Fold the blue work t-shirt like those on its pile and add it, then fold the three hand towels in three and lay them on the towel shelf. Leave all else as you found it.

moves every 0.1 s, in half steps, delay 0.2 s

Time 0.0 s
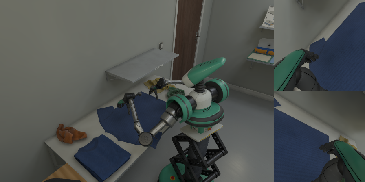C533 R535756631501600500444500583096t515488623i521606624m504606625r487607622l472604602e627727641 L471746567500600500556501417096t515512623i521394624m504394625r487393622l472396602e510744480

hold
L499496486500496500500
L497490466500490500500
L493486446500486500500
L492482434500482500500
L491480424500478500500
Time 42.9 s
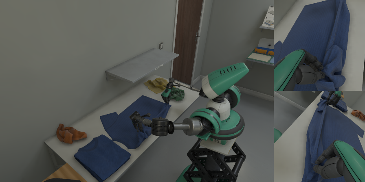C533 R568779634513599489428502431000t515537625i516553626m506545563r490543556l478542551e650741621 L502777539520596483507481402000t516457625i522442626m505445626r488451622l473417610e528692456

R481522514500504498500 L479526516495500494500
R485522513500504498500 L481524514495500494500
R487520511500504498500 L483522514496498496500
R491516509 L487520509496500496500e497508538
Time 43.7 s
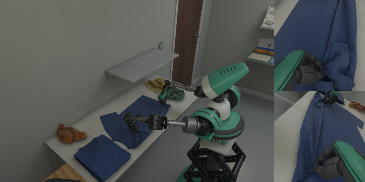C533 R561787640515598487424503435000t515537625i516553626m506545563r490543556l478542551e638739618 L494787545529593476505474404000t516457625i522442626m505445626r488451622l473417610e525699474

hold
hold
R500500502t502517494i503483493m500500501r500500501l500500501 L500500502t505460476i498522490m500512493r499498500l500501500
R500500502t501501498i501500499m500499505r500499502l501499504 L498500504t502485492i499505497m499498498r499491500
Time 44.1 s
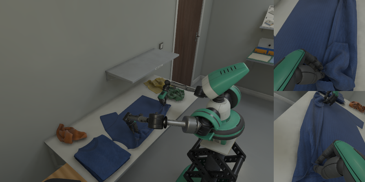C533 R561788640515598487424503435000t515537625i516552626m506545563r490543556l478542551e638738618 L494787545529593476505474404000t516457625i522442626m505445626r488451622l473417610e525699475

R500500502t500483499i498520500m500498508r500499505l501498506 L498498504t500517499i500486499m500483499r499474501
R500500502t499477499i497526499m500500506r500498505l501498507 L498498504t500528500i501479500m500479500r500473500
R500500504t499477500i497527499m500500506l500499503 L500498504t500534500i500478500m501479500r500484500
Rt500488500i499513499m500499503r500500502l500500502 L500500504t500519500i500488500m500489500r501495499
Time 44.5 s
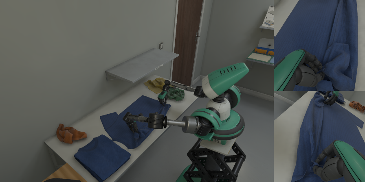C533 R561788640515598487424503435007t516530624i517562626m506543569r490542560l479540555e638738618 L494787545529593476505474404011t515462624i521436625m504435625r487435623l472418610e525699475

R502500502t500496500i500503500m500500503r500500502l500500502 L498500504t500506500i500497500m500496500r501495499e501496510
R502500502 L498500504t500499500i500501500e501494512
Rt500501500r500500502 L498498504r500496500
R500500502r500500502 L500500504
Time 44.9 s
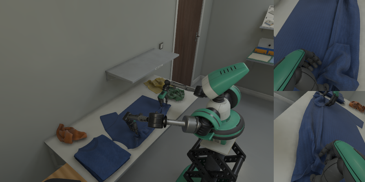C533 R561788641515598487424503435033t515513624i515580625m506543573r490541563l478540559e637738618 L493787546529593476505474404052t515487625i521420625m504420625r488423622l473418610e525699476

R500498502 L500500504
R500500502r500499501 L500500504
R502500502r500499501 L498498504
R502500504
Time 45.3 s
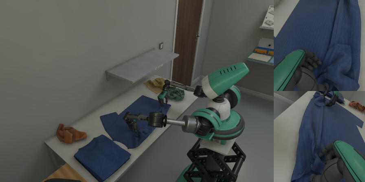C533 R561788641515598487424503435032t515514624i515579625m506544574r490541565l478540560e637738618 L493787547528593476505474404050t515486624i521420625m504421625r488421622l473418610e525699478

L498500504r500499500e501496512
R500500502 L498500504
hold
hold
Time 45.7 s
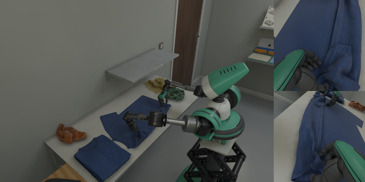C533 R561788642515598487424503435032t515514624i515579625m506544574r490540566l478540560e637737618 L493787548529593476505474404050t515486624i521420625m504421625r488421622l473418610e525699479

hold
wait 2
R500486500502500502500 L500486504502500504500
R500474502504500504500 L501470506507500509500e500486472
R500462502507502507500 L499456508511500513500
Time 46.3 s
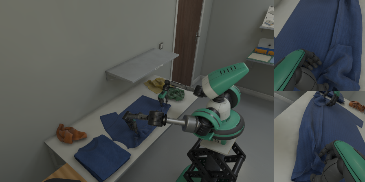C533 R561788642515598487424503435032t515514624i515579625m506544574r490540566l478540560e637737618 L493787548528593476505474404050t515486624i521420625m504421625r488420622l473418610e525698480

R498460500507502509500 L497452508514498517500
R498462502509506509500 L495452510514494517500
R496470504509510509500 L495458508511488515500
R496474504507516507500 L494462505509482515500
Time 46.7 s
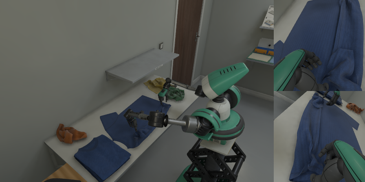C533 R561781643511599491424503436032t515514624i515579625m506544574r490540566l478540560e641738620 L492780550520596483507481402050t515486624i521420625m504421625r488420622l473418610e526694473

R496476504505520506500 L494464505509478515500
R496480502505522506500 L494468503507476513500
R496484502507522505500e529502507 L492474501507476511500e513470483
R496488504507520505500 L492480501507478511500e513472485
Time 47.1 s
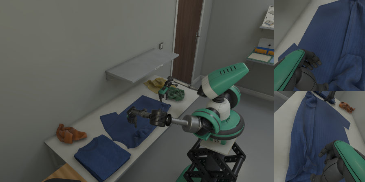C533 R560776643505600496417502444032t515514624i515579625m506544574r490540566l478540560e647739621 L490772552510599492521490403050t515486624i521420625m504421625r488420622l473418610e528686467

R496492504504518504500 L494486499507480509500e511474493
R496496502504516504500 L496492498505482510500e512472501
R496498502502512504500 L496494498503486508500e510476505
R498498502502506502500
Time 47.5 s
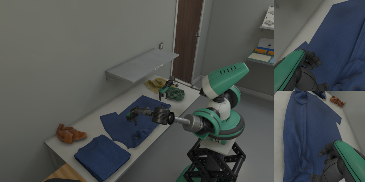C533 R559773644501600499410501457032t515514624i515579625m506544574r490540566l478540560e652740622 L489767552503600499537498407050t515486624i521420625m504421625r488420622l473418610e531680465

hold
L500500500
hold
hold
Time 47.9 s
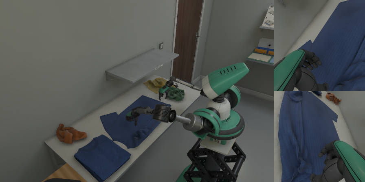C533 R558773645500600501408500462032t515514624i515579625m506544574r490540566l478540560e654741622 L488766552500600500542500409050t515486624i521420625m504421625r488420622l473418610e532677466

Lt500503501i499496501m500505498r500501500
Lt500511501i498488501m500521488r500515494l501506500
Lt500519500i496480500m501533468r501534477l504529491
Lt500522498i495480498m502529460r502536458l506540473
Li496487497m502514467r503522455l505534456
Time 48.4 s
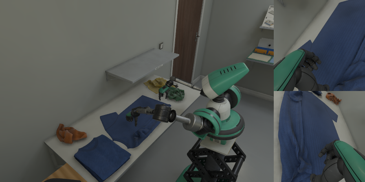C533 R558773645500600501408500462032t515514624i515579625m506544574r490540566l478540560e654741622 L488767552500600500542500409054t515493625i520412626m504435618r487430618l473422610e532677466

Lt500508498m501501482r502507472l503514461
Lm500501491r500501489l501503480
Li500497499m500500495
Lt500501500m500501497r500499496l500499497
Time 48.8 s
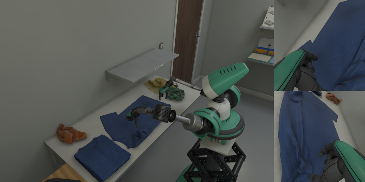C533 R558773645500600501408500462032t515514624i515579625m506544574r490540566l478540560e654741622 L488767552500600500542500409070t515511623i515398625m506455578r490460571l479462565e532677466

Ll500499497
Lr500500498
L498498498500498500500r500500499
L493496493500496502500
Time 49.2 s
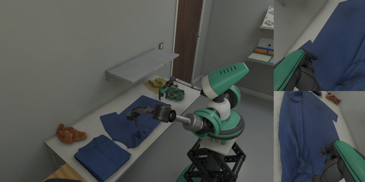C533 R558773645500600501408500462032t515514624i515579625m506544574r490540566l478540560e654741622 L488767552500600500542500409071t515513623i515396624m506456574r490459567l479461560e532677466

L482492483502494504500r500500499
L471488472503492506500e504500476
L462484461505488508500e505502465
L453480450505484510500e509498461
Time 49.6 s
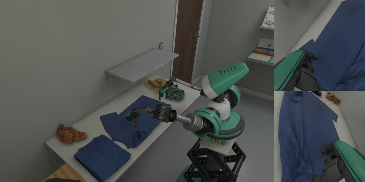C533 R558773645500600501408500462032t515514624i515579625m506544574r490540566l478540560e654741622 L485765550498600501545502411071t515512623i515396624m506456574r490460566l479461560e533676465

L447476440507480511500e512496455
L444474431509478511500e514498451
L445474423511478513500e517502442
L447476418515478513500e520508436
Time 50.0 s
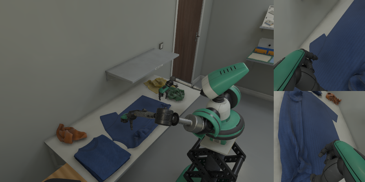C533 R558773645500600501408500462032t515514624i515579625m506544574r490540566l478540560e654741622 L475761539491599505555509417071t515512623i515396624m506456574r490460566l479461560e534676457

L453480418517478511500e522514434
L461486419519478508500e524522432
L471492426523480506500e524532432
L484502435526482504500e524542434
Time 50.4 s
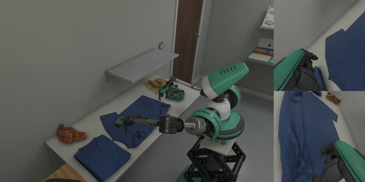C533 R558773645500600501408500462032t515514624i515579625m506544574r490540566l478540560e654741622 L463756521481597515568525431071t515512623i515396624m506456574r490460566l479461560e539679440

L496512450528486502500e523550440
L505522467530490497500e523564442
L513530487532494495500e519580448
L519536512534496495500e513598461
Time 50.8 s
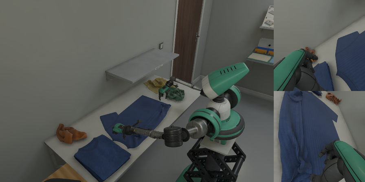C533 R558773645500600501408500462032t515514624i515579625m506544574r490540566l478540560e654741622 L461757511477593530574537443071t515512623i515396624m506456574r490460566l479461560e543686429

L521536538532498495500
L505534552528496500500
L475524554518488504500e490616519
L440520544509478507500e483608540
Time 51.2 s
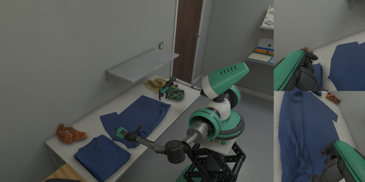C533 R558773645500600501408500462032t515514624i515579625m506544574r490540566l478540560e654741622 L465764516480584550576546454071t515512623i515396624m506456574r490460566l479461560e546705421

L410512532499470508500
L403522519490464503500
L416528524486466497500e476582587
L435534538483470491500e476572596
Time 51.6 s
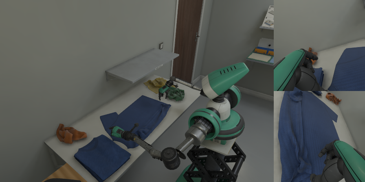C533 R558773645500600501408500462032t515514624i515579625m506544574r490540566l478540560e654741622 L451769524468581550581551470071t515512623i515396624m506456574r490460566l479461560e543728428

L456536552481478486500e477556604
L478532566478484482500e479540608
L497526577478492480500e482524610
L512520585478498480500e485512608
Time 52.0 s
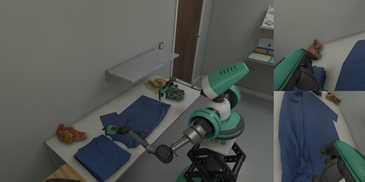C533 R558773645500600501408500462032t515514624i515579625m506544574r490540566l478540560e654741622 L439776533467588534589541480071t515512623i515396624m506456574r490460566l479461560e537742448

L524512588478502480500e489502605
L534504589480506480500e493494599
L542496587480510482500e498486591
L545490580480512484500e499482582
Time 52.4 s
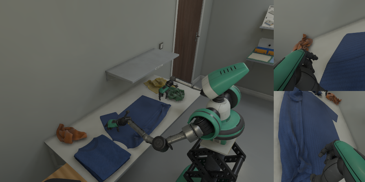C533 R558773645500600501408500462032t515514624i515579625m506544574r490540566l478540560e654741622 L443780551481596520594524475071t515512623i515396624m506456574r490460566l479461560e534745471

L547486572483512485500e503480574
L544486562485512487500e504480564
L539484553487512489500e505480554
L534486541489510491500e506482542
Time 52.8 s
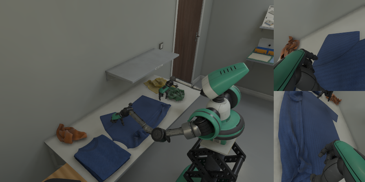C533 R558773645500600501408500462032t515514624i515579625m506544574r490540566l478540560e654741622 L453778567494599508593509465071t515512623i515396624m506456574r490460566l479461560e534742488

L527488532492508495500
L520492520496506496500
L511496509498502498500
hold
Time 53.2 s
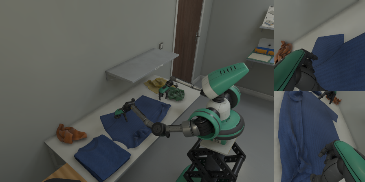C533 R558773645500600501408500462032t515514624i515579625m506544574r490540566l478540560e654741622 L459776575499600500591501458071t515512623i515396624m506456574r490460566l479461560e535738498

hold
hold
R497506506500502500500t500504500i500496500 L500502500t500496501i500504501
R493512515t500505500i500495500 L498504500t500490501i500510501
R488516521i500495500 L498506500t500489501i500512501
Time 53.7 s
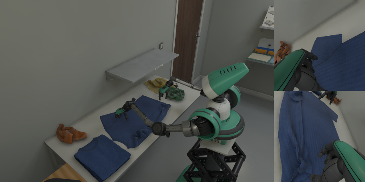C533 R558773645500600501408500462032t515514624i515579625m506544574r490540566l478540560e654741622 L460775575500600500591500458071t515512623i515396624m506456574r490460566l479461560e535737499

R486518525500502500500t500504500i500496500 L498506498t500487500i500509499
R486522527i500497500 L500508498t500488500i500509499
R486522527500502500500t500508499i500491499m500500498r500500498l501500498 L498508498t500487500i500511500
R486522527500502500500t499500500i500499500m500500501r500500501l501499500 L498508498t500487500i500513500
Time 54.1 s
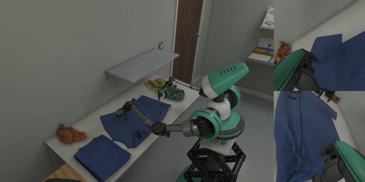C533 R556776649500600500407500463025t515519624i515574625m506544574r490540566l478540560e650740622 L460777576500600500591500458052t515500624i515409626m506456574r490460566l479461560e536738499

R486518525t500499500m500500501r500500501 L498506500t500488500i500513500
R488518523500502500500r500500501 L500506500t500501500i500501500
R490514519 L500504500t501489499i501511499m500500499r500500499l500500499
R495508510 Lt500501500i500502500m500500501r499500500
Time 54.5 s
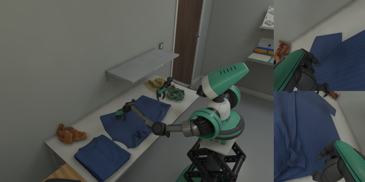C533 R553781655500600500407500464021t515522624i515571625m506544574r490540566l479539559e642738620 L459779575500600500591500458027t515483624i515425625m506456574r490460566l479461560e536738499

Lt500497500i500503500m500500501r500500501
R500498500 Lt500492499i500508499m500500499r500500499
Lt501477495i502522494m500500497r500500497l500499498
Lt500499500i500501500m500500499r500500501l500500501
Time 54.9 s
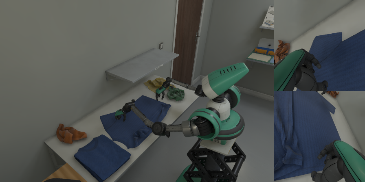C533 R552783657500600500406500465022t515521624i515572625m506544574r490540566l479539560e640737620 L459779575500600500591500458024t515481624i516428625m506457575r490460566l479461559e536738499

Li499490501m500500501r500500501
Li498485503m500500502l500500501 B501500500
B505501500
B510502500
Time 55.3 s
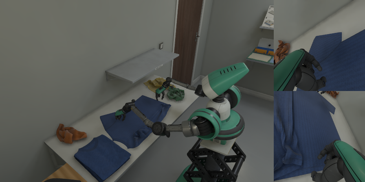C533 R552783657500600500406500465022t515521624i515572625m506544574r490540566l479539560e640737620 L459779575500600500591500458013t515474623i516434624m506457573r490460566l478461559e536738499

L498502500500500498500l501500500 B516503500
B521503500
B525504500
B529504500
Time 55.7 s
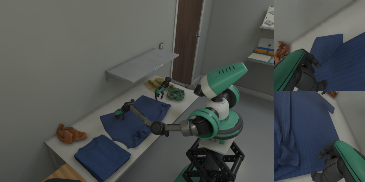C533 R549782659500600500406500465022t515521624i515572625m506544574r490540566l479539560e637737622 L456779577500600500591500458022t515479624i515428625m506457574r490460566l478461559e533738501

B532505500
B534505500
B536506500
B537506500
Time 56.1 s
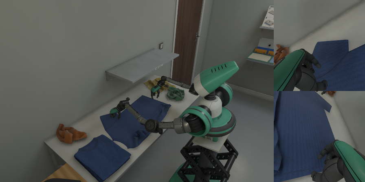C533 R538782665500600500406500465022t515521624i515572625m506544574r490540566l479539560e627737628 L446779583500600500591500458022t515479624i515428625m506457574r490460566l479461559e522738507

B537506500
B535506499
B534505499
B531505500
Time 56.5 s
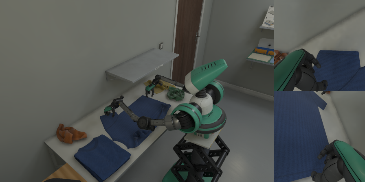C533 R525783673500600500406500465022t515521624i515572625m506544574r490540566l479539560e614737635 L433779591500600500591500458022t515479624i515428625m506457574r490460566l479461559e509738515

B528504501
B524504500
B520503500
B515503500
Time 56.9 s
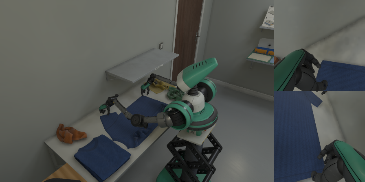C533 R513783680500600500406500465022t515521624i515572625m506544574r490540566l479539560e602737642 L421779598501600500591500458022t515479624i515428625m506457574r490460566l479461559e498738522

B509502500
hold
hold
hold
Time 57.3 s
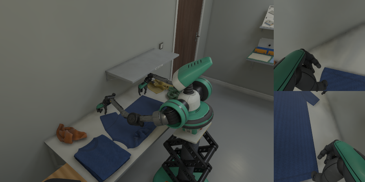C533 R507783684500600500406500465022t515521624i515572625m506544574r490540566l479539560e596737646 L415780602501600500591499458022t515479624i515428625m506457574r490460566l479461559e492738525

hold
hold
hold
hold
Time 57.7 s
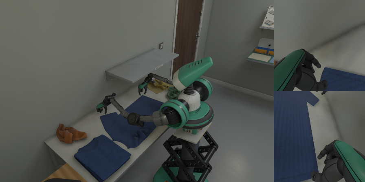C533 R508782683500600500406500465022t515521624i515572625m506544574r490540566l479539560e596737646 L416779601500600500591500458022t515479624i515428625m506457574r490460566l479461559e492738525

hold
R500504500500498500500 L502504500
R500510500500496500500 L500514500
R498514498500494500500 L500522498
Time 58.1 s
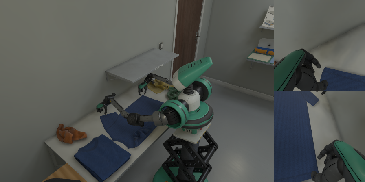C533 R508783683500600500406500465022t515521624i515572625m506544574r490540566l479539560e596737646 L415779601500600500591500458022t515479624i515428625m506457574r490460566l479461559e492738525

R498514498500492500500 L500522498
R498516498500490500500 L502522498
R500516498500490500500 L502524500
R500516498500492500500 L500526498
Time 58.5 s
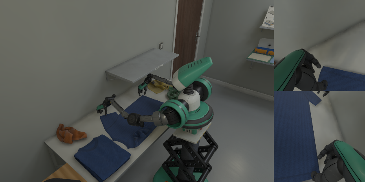C533 R507785683500600500408500461022t515521624i515572625m506544574r490540566l479539560e594736645 L415783601501600500591499458022t515479624i515428625m506457574r490460566l479461559e492739525

R500516500500492500500 L500524498
R498514500500492500500 L500520498
R498510498500494500500 L500516500
R500506500
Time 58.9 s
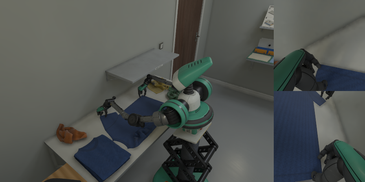C533 R507789683500600500411500455022t515521624i515572625m506544574r490540566l479539560e589734643 L415789601501600500591500458022t515479624i515428625m506457574r490460566l479461559e493741526

hold
R500504500500500500500t500501500
L500502500
Rt500502500i500498500 Lt500498500i500503500
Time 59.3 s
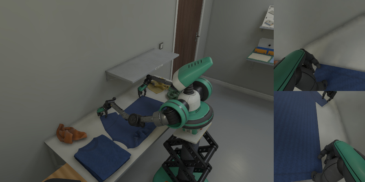C533 R507790683500600500412500453022t515521624i515572625m506544574r490540566l479539560e588734643 L415790601500600500591500458022t515479624i515428625m506457574r490460566l479461559e494741526

Rt500504500i500496500 L502502498t500495500i500505500
R500504500t500504500 L504502498
R498504498t500504500i500495500 L504502498t500496500i500505500
Rt500504500i500495500 Lt500496500i500505500
R496506498i500495500 L504502500i500505500
